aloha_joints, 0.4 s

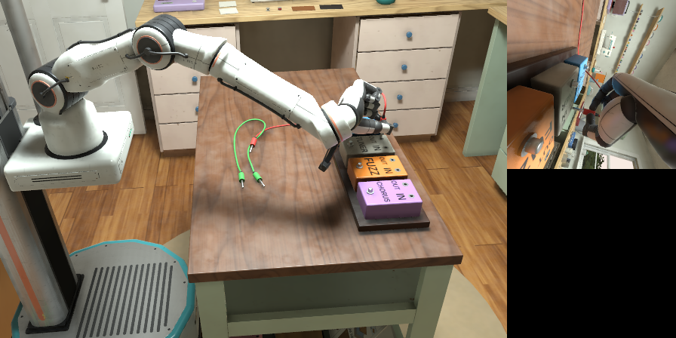R joints 25 60 56 56 87 150, 882 -105 979, 89 24 -39, -23 97 9, 0, tips 25 51 154, 26 80 157, 9 64 88, -14 62 79, -32 59 72. Torso joints 495. Camera 492 -1195 1605, 3 82 -57, 100 -6 -3
[0.430, 1.051, 0.981, 0.969, 1.516, 2.621, 0.00, 0.025, 0.051, 0.154, 0.026, 0.080, 0.157, 0.009, 0.064, 0.088, -0.014, 0.062, 0.079, -0.032, 0.059, 0.072, 0.495]

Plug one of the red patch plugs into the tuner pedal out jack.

[0.430, 1.065, 0.985, 0.976, 1.512, 2.604, 0.00, 0.026, 0.062, 0.150, 0.028, 0.070, 0.152, 0.009, 0.064, 0.088, -0.015, 0.062, 0.079, -0.031, 0.059, 0.072, 0.495]
